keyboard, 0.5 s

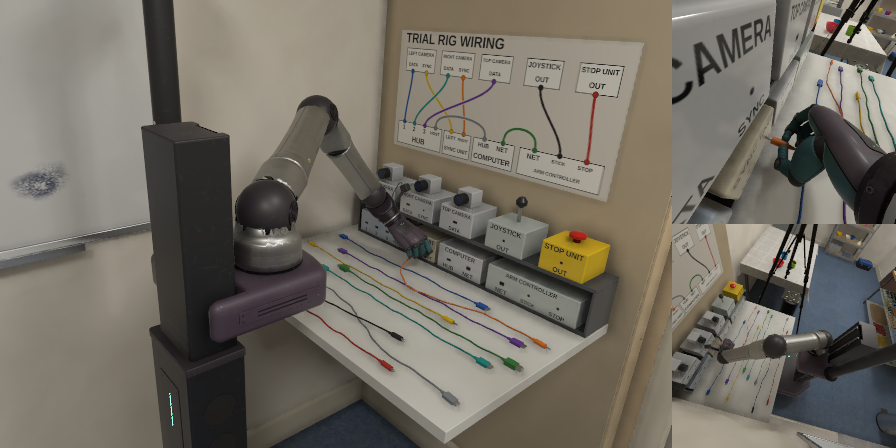R 275 648 1425, 34 90 28, 64 0 -77, 0, tips 18 36 106, 19 56 108, 6 45 63, -10 44 55, -22 42 50. Base. Camera 683, 1 36 93, 100 -4 0

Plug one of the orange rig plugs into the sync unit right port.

> d3 r1 w4 i13 j9 x1 thumb 1 6 -4 index 2 -5 -4
